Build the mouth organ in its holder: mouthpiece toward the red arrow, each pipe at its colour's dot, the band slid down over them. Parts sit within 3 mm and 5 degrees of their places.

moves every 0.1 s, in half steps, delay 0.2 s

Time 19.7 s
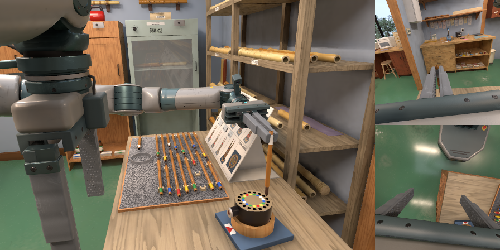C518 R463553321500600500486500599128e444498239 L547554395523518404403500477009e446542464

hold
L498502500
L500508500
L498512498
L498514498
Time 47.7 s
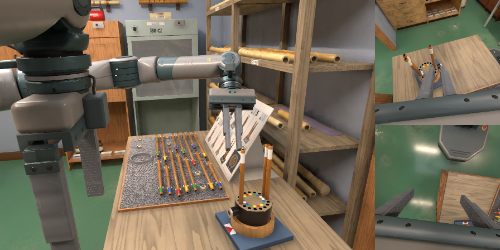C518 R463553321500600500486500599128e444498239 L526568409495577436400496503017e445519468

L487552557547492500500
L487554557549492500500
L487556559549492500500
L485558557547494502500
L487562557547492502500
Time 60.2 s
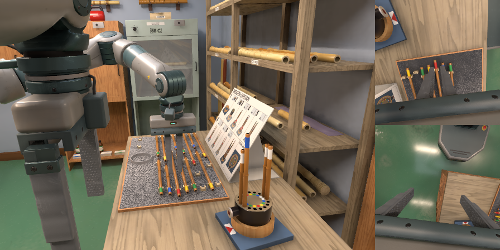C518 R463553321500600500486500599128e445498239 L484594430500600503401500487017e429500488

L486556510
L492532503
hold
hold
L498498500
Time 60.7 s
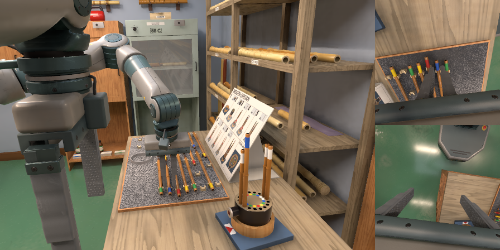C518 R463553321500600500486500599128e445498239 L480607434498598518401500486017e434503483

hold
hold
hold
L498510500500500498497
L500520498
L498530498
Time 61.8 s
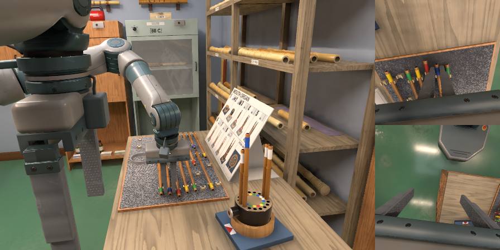C518 R463553321500600500486500599128e444498239 L480613434498598518401500486014e435507482

hold
hold
L498498500500500500486
hold
hold
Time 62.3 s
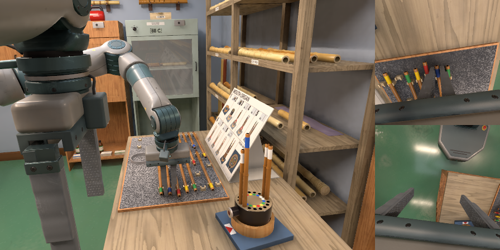C518 R463553321500600500486500599128e444498239 L480615434498598517401500487011e436508482

hold
L498494500
L500474498498500498500
L505448495494500499500
L518420487481498497500
L531400479469498495500e465470536
L542392473460498492500e459476545
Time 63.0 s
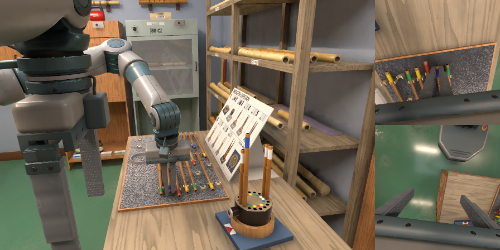C518 R463553321500600500486500599128e444498239 L480611433498599516401501487009e435506483

L547388468456498491500e460486543
L547392466454498491500e464496540
L549392466452498490500
L549394468452498490500
L549396468452498490500
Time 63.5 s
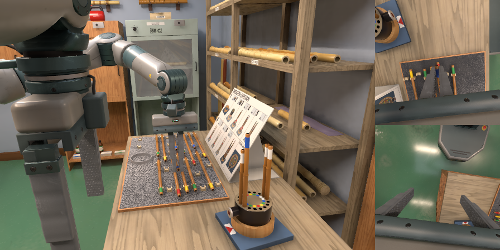C518 R463553321500600500486500599128e444498239 L489589427503599489401501485009e427501492

L549398468452498490500
L549402468452498490500
L549406468454498489500
L547410468454498489500
L547418468454498491500e506536501
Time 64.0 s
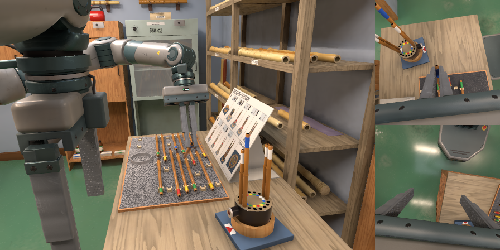C518 R463553321500600500486500599128e444498239 L500567420510589455402502483009e422505498

L547424468452498492500e508538499
L550434470452498490500
L550442470452496490500
L550450471452496490500
L548458472452496490500
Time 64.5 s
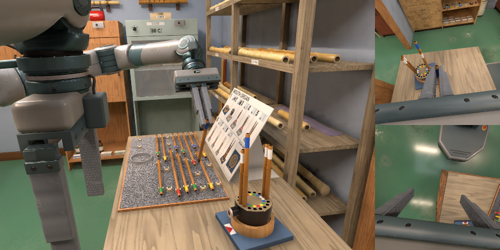C518 R463553321500600500486500599128e445498239 L511550413515568428402502481009e423512498

L548468472452498490500
L548476472454498489500
L551482467454498491500
L555486463458498493500
L559492454471498495500
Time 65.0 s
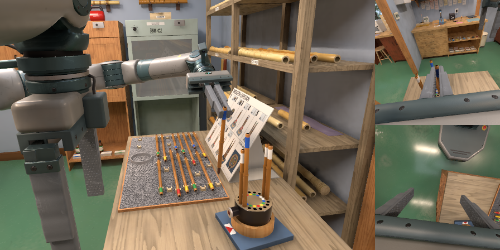C518 R463553321500600500486500599128e444498239 L522542407520537409402501479009e428526495

L562496447483498497500
L564498447
L563500453498498498500
L561500464
L555502475
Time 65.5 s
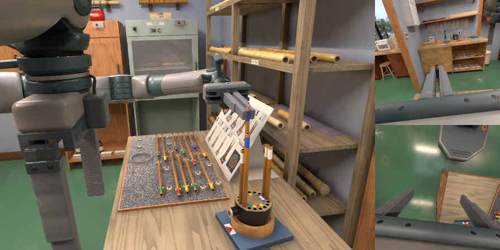C518 R463553321500600500486500599128e444498239 L535540397521518404402500478009e437536482

L542508485
L527514492
L512512496
L502506500
hold
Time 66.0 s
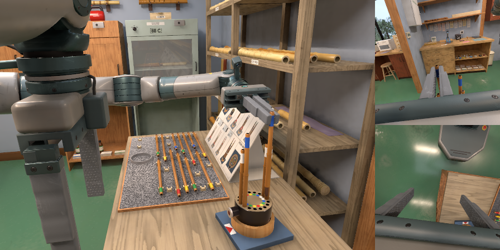C518 R463553321500600500486500599128e444498239 L546542392522517404403500478009e446535465

hold
hold
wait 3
L494498499
hold
hold
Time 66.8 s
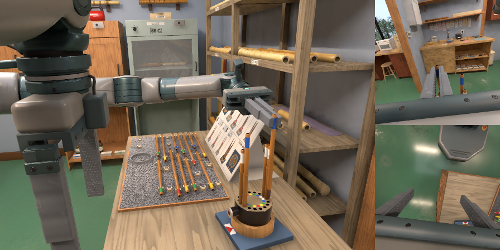C518 R463553321500600500486500599128e444498239 L547543392522517404403500477009e447535464

hold
L496502503
L498508502
L498512502
L496512501
L496512499
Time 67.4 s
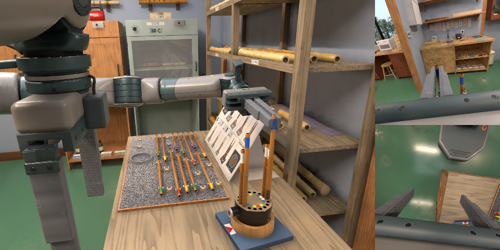C518 R463553321500600500486500599128e444498239 L547544392522517404403500477009e447535464

L496514499
L496520501
L496526501
L496530501
L496530501
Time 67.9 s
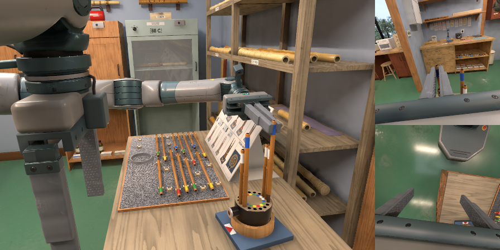C518 R463553321500600500486500599128e444498239 L547547392522517404403500477009e447537464

L496522501
hold
L494500501
hold
hold
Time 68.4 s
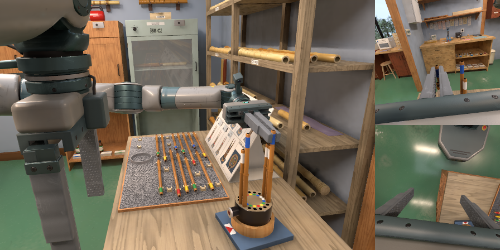C518 R463553321500600500486500599128e444498239 L547553392522517404403500477009e447540463

hold
hold
L496500501500500500510
L496500501500500500508
hold
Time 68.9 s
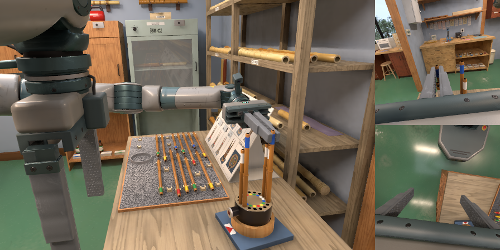C518 R463553321500600500486500599128e444498239 L547553392522517404403501477009e446541463

hold
L494484503
L493462509
L487454533506500501500
L474462563519500503500
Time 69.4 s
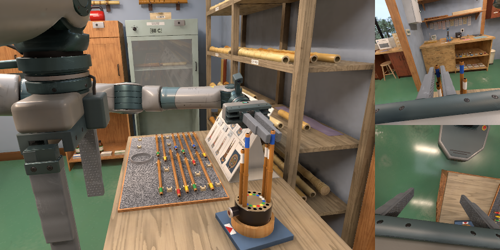C518 R463553321500600500486500599128e444498239 L547552392522517404403500477017e446541463

L463488595532502507500e477440555
L454510617540502508500e475434559
L450528630544502509500e472442553
L449536632546502509500e474446549
L449542634546502511500
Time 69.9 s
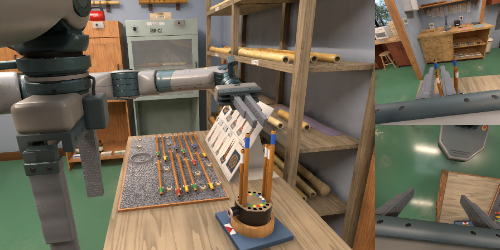C518 R463553321500600500486500599128e444499239 L541549409521535409402501478017e443531474

L449544632546502511500
L449544632546502511500
L449546632548504508500
L451548632548504508500
L451550632546502509500
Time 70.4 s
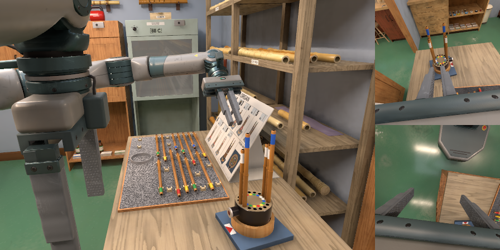C518 R463553321500600500486500599128e444498239 L531558437517565425402502480017e435521486

L451554632546502511500
L451556632546502511500
L452556629546502509500
L452556629544502509500
L452560629544502509500e486490514
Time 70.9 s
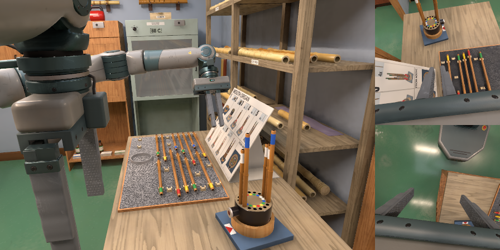C518 R463553321500600500486500599128e444498239 L522570466511587451402502482017e430515492

L452560629544502509500
L454562627544502509500
L454562625544502509500
L453564623544502509500
L453564623542502509500
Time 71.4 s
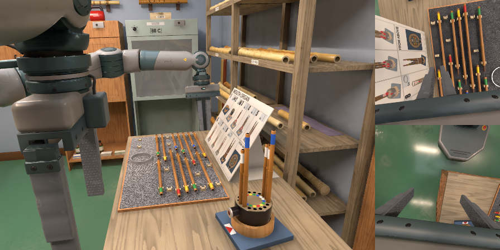C518 R463553321500600500486500599128e444498239 L513583494505598481401502484017e424513498

L455566621542502507500
L458570614538502508500
L468568588531502505500
L481564554519500503500
L489550522510500500500
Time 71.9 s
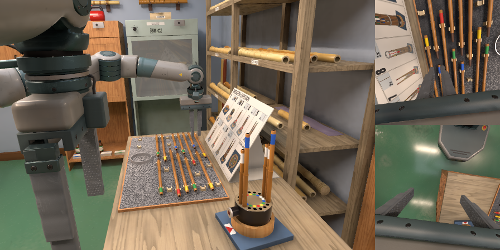C518 R463553321500600500486500599128e444498239 L504598521499599511401500486017e421517502

L495528505
L498510498
L498500498
hold
hold
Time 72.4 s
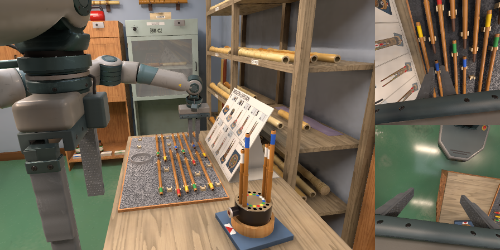C518 R463553321500600500486500599128e444498239 L502607525498598517401500486017e421521502

hold
hold
L500496498
L502496498
hold
hold
L498498498
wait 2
L496508499
L496520499
